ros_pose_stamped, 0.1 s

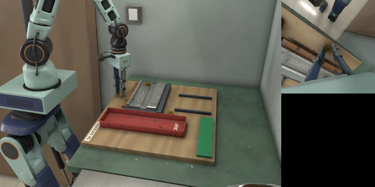R 293 198 46, -1 1 -100, -80 61 1, 25. Base. Camera 715 -982 644, -24 86 -44, 96 26 0
pose: {position: {x: 0.2932, y: 0.1980, z: 0.0462}, orientation: {x: 0.444, y: -0.896, z: -0.004, w: 0.002}}
gripper: {position: 0.0246}
base: {forward: 0.0000, left: 0.0000, turn_left: 0.000}

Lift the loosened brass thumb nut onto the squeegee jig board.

pose: {position: {x: 0.2932, y: 0.1980, z: 0.0442}, orientation: {x: 0.440, y: -0.898, z: -0.004, w: 0.001}}
gripper: {position: 0.0153}
base: {forward: -0.0002, left: -0.0001, turn_left: 0.000}
